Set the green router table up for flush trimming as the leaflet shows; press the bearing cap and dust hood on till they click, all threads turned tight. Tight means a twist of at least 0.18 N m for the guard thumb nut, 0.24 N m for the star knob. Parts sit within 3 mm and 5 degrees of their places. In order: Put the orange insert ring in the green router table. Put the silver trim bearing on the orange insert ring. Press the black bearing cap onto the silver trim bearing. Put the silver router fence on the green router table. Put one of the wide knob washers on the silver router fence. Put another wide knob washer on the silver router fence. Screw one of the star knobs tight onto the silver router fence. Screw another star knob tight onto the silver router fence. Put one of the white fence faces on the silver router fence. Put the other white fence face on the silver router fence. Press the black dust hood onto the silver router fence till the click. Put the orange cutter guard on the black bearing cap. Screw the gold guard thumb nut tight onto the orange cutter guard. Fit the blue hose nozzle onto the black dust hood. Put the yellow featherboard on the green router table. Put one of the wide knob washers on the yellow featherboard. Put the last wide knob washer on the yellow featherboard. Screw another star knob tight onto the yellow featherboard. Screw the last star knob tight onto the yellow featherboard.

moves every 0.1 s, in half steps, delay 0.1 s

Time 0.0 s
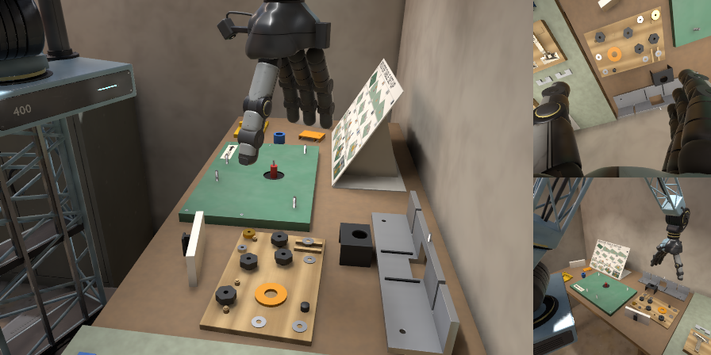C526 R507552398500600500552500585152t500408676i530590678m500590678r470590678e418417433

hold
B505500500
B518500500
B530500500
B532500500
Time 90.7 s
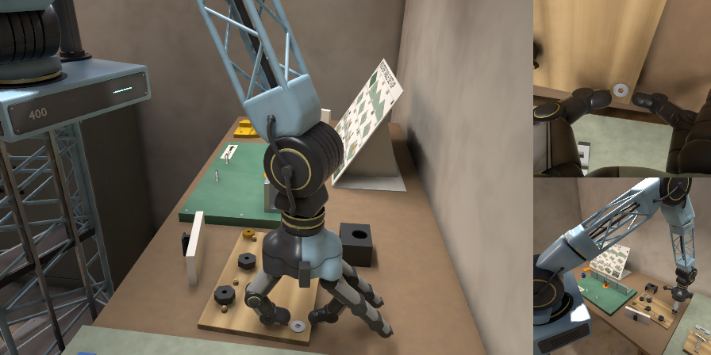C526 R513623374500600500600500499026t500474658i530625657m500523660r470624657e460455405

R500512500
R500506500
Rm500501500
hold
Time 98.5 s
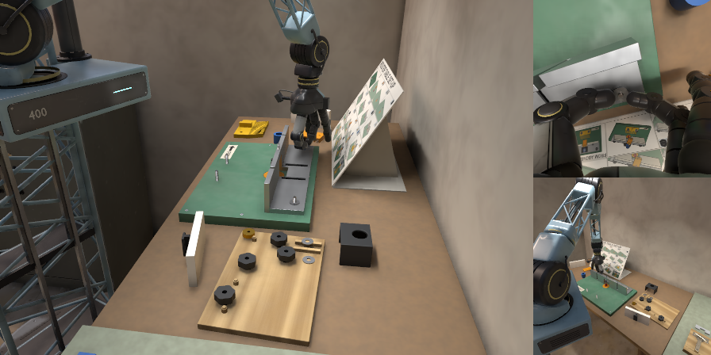C526 R530617546500600498549502587015t500478658i530600674m500516660r470600674e476455503

R498510499
R498510499
R500506500
R500500500
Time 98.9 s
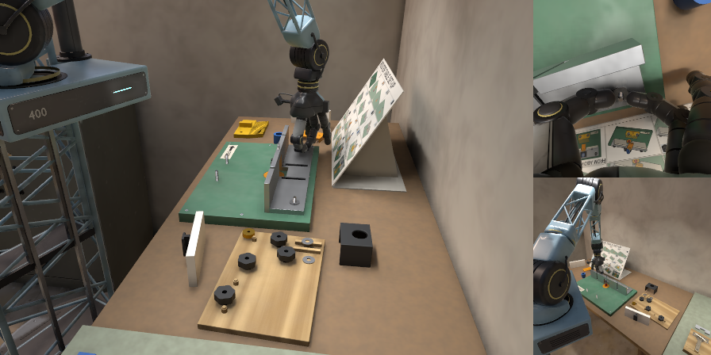C526 R530620546500600498549502587015t500478658i530600674m500516660r470600674e476457504

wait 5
Rm500496498
Rt500502499m500498499
Rt500499500m500501500
hold
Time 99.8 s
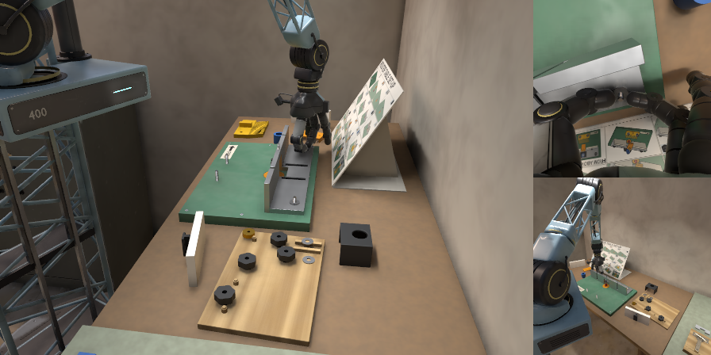C526 R530620546500600498549502587015t500478658i530600674m500516660r470600674e476457504

hold
Rt500498500m500502500
Rt500497500m500503500
Rt500493500i500505498m500509500r500504498
Rt500488501i500514491m500513500r500514491
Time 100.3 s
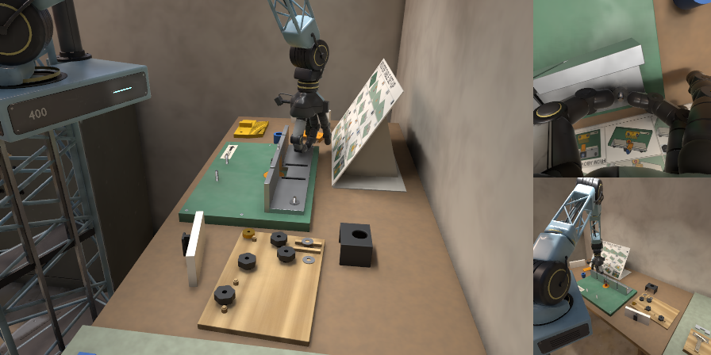C526 R530620546500600498549502587017t500477658i530600674m500518659r470600674e476457504

Rt500486500i500516490m500516500r500518489
Rt500487500i500515490r500517488
Rt500487502i500514489m500504501r500513490
Rt500499500m500499501
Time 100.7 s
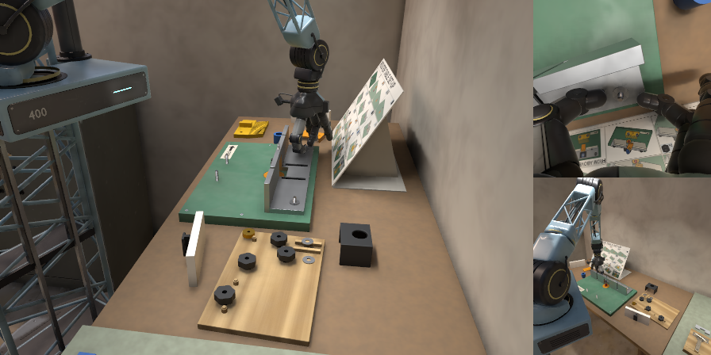C526 R530620546500600498549502587044t500465658i530616664m500532659r470618663e476457504

Rt500505500
Rt500505500i500503497m500498499
Rt500505499i500499500m500496499r500499501
Ri500496503m500496499r500495504
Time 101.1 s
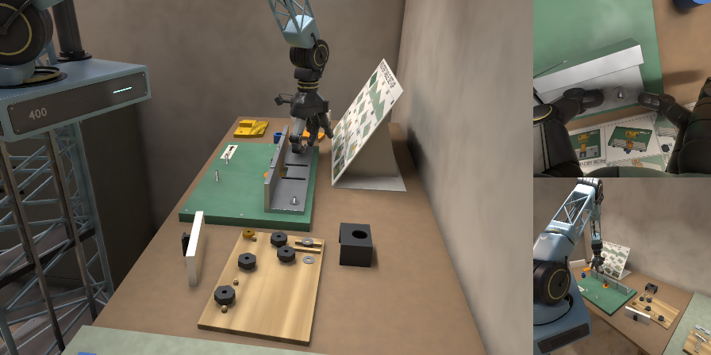C526 R530620546500600498549501587044t500464658i530620661m500532660r470622660e476457504

Ri500495504r500493506
Rt500502500i500508493m500501501r500505496
R500496500t500501501i500512490
R500492500
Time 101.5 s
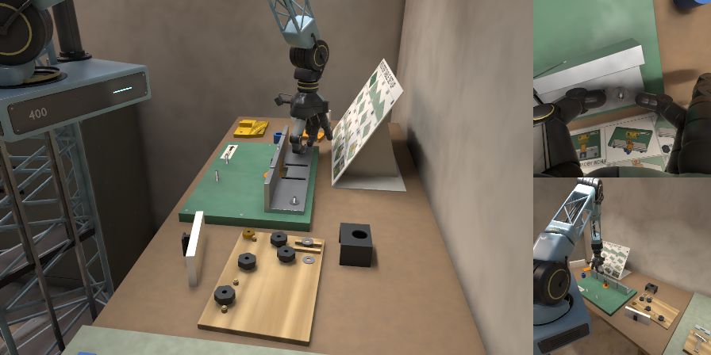C526 R530620546500600498549502587039t500467657i530613666m500528659r470617664e477457504

R500476497
R498458496i500503497
R494436481500506500500
R488420459500516500500
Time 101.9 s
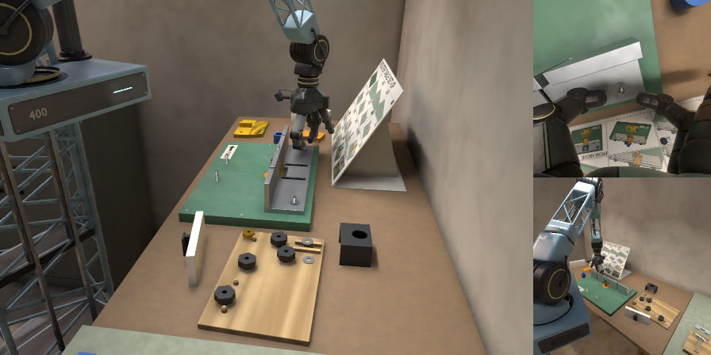C526 R530615546500600498549501587040t500467658i530624657m500530660r470624657e475453502

R479424433500526500500i500502498
R474440412500534500500
R470462402500538503500
R469476396500540503500
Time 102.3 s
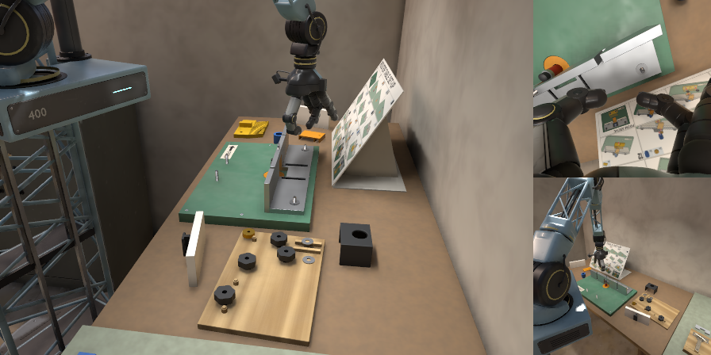C526 R526600533501600499563501578040t500467658i530622659m500530660r470625657e466439494

R467488395499540502500
R468494398500538500500
R469498396500538500500
R469500396500538500500
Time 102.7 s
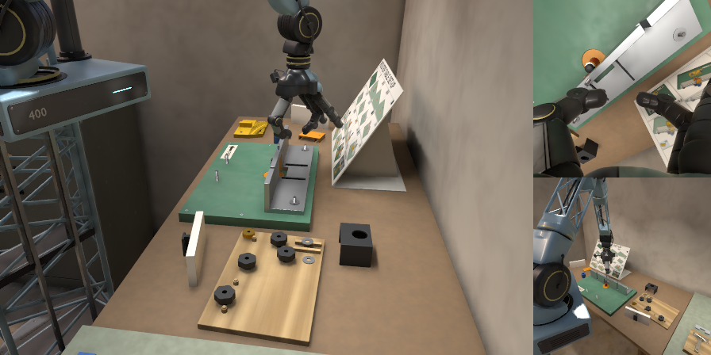C526 R520597511500600499583500556040t500467658i530622659m500530660r470625657e460431485

R470500397499540502500
R468500398500540503500
R469500396500540500500
R469500396500538500500
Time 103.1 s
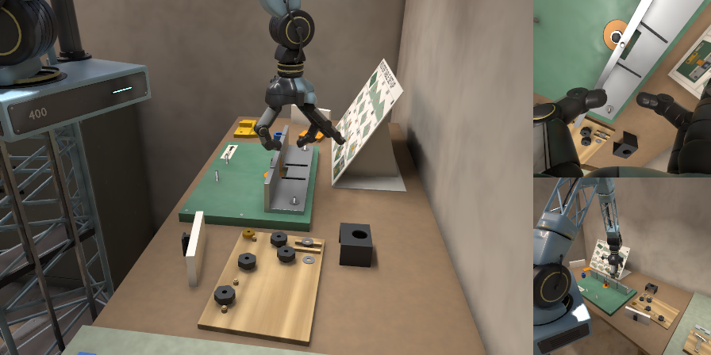C526 R514597489500600500595501530040t500467658i530622659m500530660r470625657e457427475

R468500398499538502500
R469500396499538502500
R469500396500540500500
R468498398500540500500
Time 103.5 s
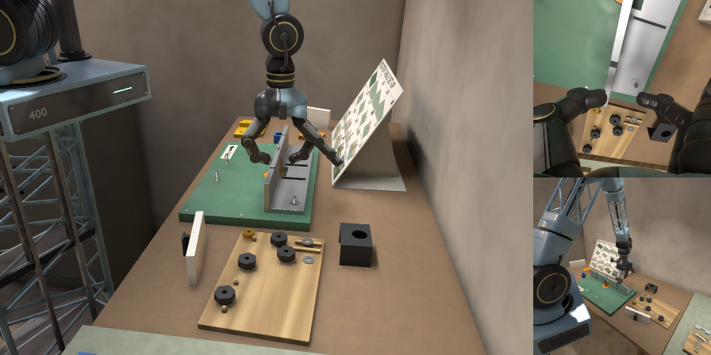C526 R507597467499600500600501501040t500467658i530622659m500530660r470625657e454425466

R468500398500538500500
R469500399500538500500
R468504398500540500500
R469510396498540499500
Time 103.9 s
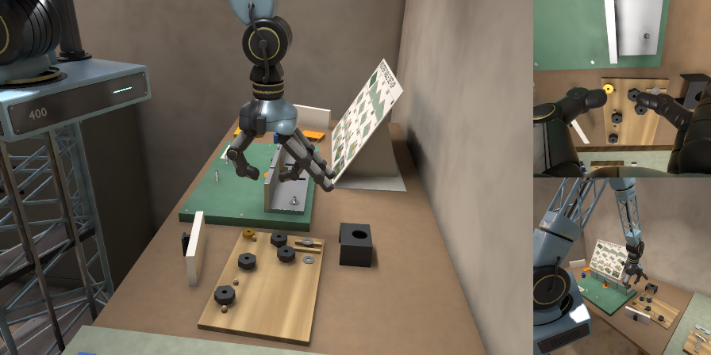C526 R501597445500600501596500473040t500467658i530622659m500530660r470625657e451423455

R470522397497538500500
R471532400499538502500
R474552410500534500500
R476572424498528499500
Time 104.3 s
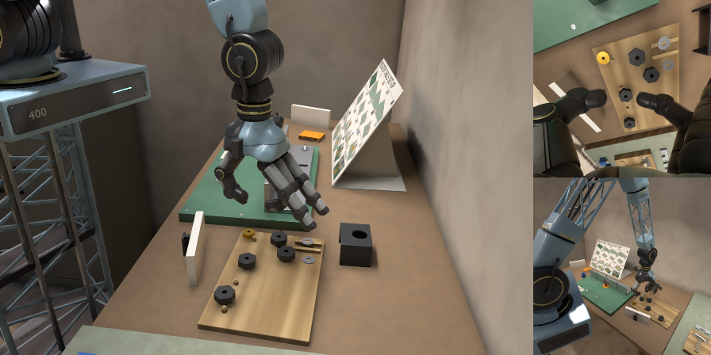C526 R495601424500600500584500446040t500467658i530622659m500530660r470625657e451426443

R483576451498518499500i500504497
R494564478498510499500
R497540493i500502498
R498518499
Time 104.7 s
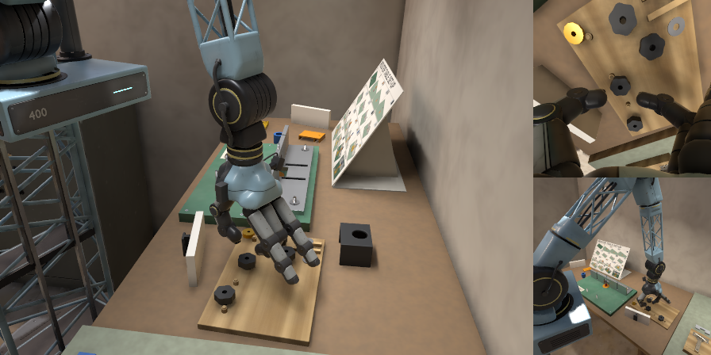C526 R492616412500600500575500434040t500467658i530624657m500530660r470625657e459437432

hold
R500500500
hold
hold
R497510500502506501500
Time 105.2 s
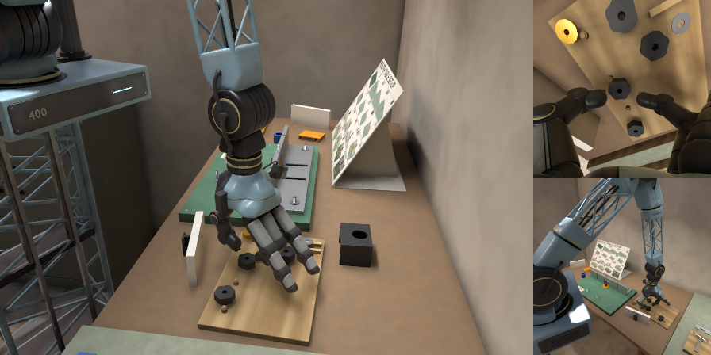C526 R492618412500600500575500434040t500467658i530625657m500530660r470625657e461438431

R496520502502512501500
R496528502500510500500
R498526503500506500500
R499520502
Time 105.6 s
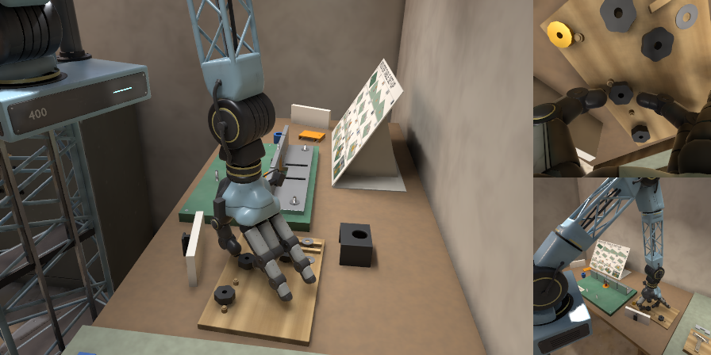C526 R491623412500600500571500429040t500467658i530625657m500530660r470625657e463441430

R501512498500502500500
R500506500
hold
hold
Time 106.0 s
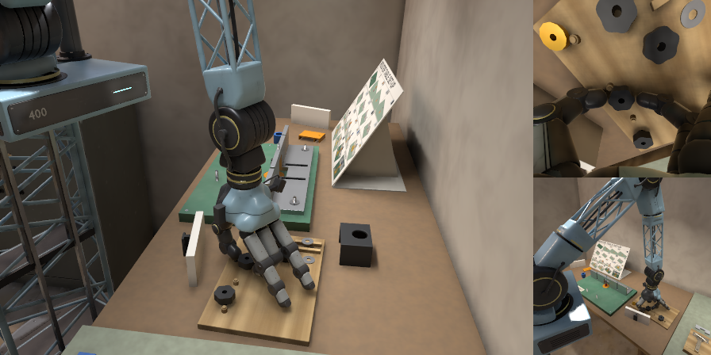C526 R491625412500600500570501428040t500467658i530625657m500530660r470625657e465444429

hold
Rt500504500m500497500
Rt500506500m500495500
hold
Rt500504500m500495500
Rt500499499i500499501m500498499r500499501
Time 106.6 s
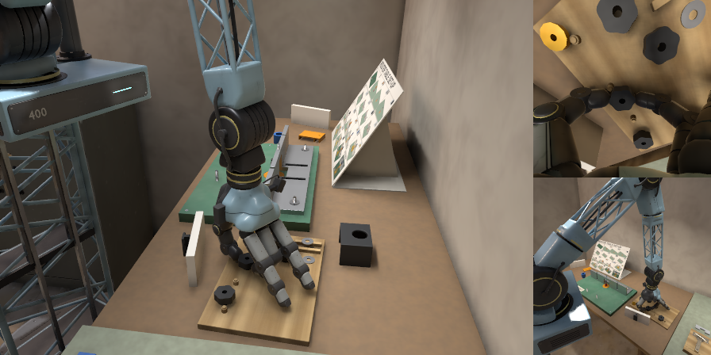C526 R491625412500600500570500428032t500471658i530625657m500527660r470625657e465444429

Rt500501499i500495504m500495498r500496503
Rt500503498i500493506m500493497r500493506
Ri500493506r500493506
Rt500505498i500492506m500493497r500492506
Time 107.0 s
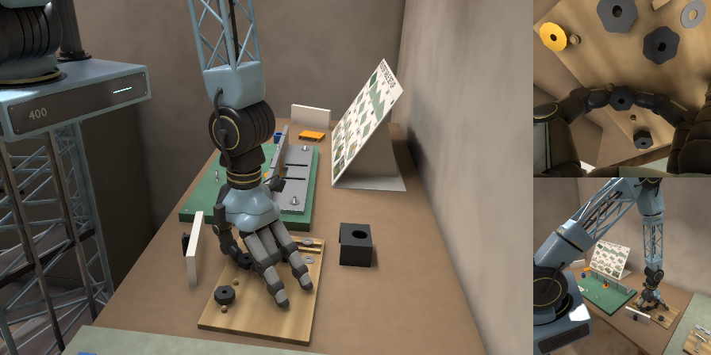C526 R491625412500600500570500428031t500471658i530620661m500525659r470620661e465444429

Ri500492506r500492506
R500498500i500492506r500492506
R498496499i500492505m500493498r500492505
R498490499i500492505r500492505
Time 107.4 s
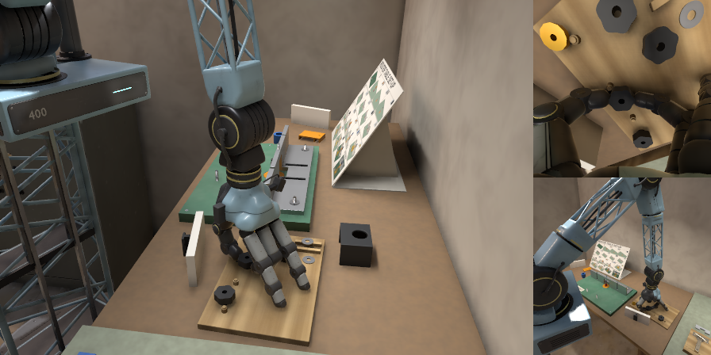C526 R491624412500600500570500428031t500471657i530613666m500525659r470613666e464443429

R499484502i500492505r500492505
R504474505i500492505r500492505
R510462507500504500500i500492505r500492504
R527456517500514500500
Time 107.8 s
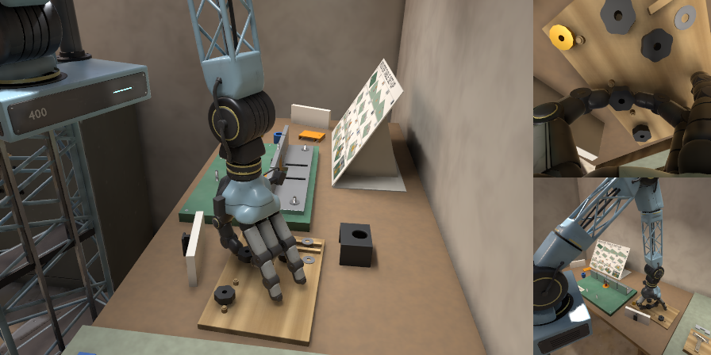C526 R492620413500600500570500428031t500471657i530603672m500525660r470603672e463441431

R550460536500526500500
R566468552500534500500m500492497r500495502
R566480560500536500500
R556488562500538500500
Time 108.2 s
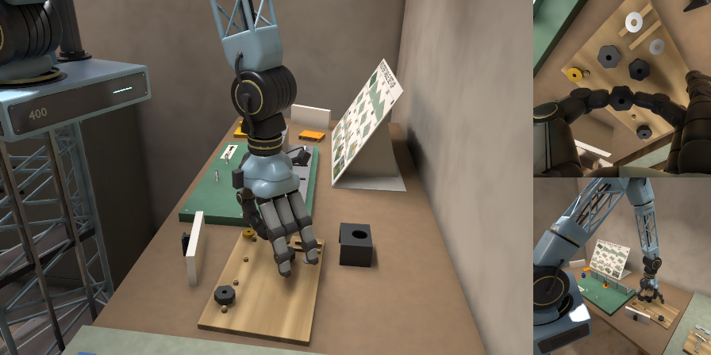C526 R502612421500600500554500416030t500471657i530599675m500525660r470597675e463436443

R549494565500538500500
R542496572500538500500
R534498576500538500500
R526500578500536500500
